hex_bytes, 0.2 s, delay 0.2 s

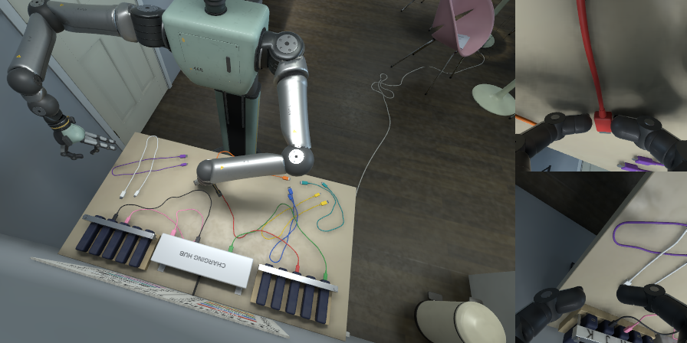R -635 828 487, 11 97 -22, 90 0 43, 26, tips 0 -23 129, 23 101 130, 0 21 130, -23 103 129. L -178 960 468, -16 90 40, -87 6 -49, 15, tips 0 18 129, 23 -102 129, 0 -15 130, -23 -102 129. Base. Camera 966, 4 89 46, 100 -5 0

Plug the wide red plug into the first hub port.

800800800800800800CC8800800800800800800800800800800800800800800800800800800FFF8007D97DD80081A81A80085B7C4800819819800800800
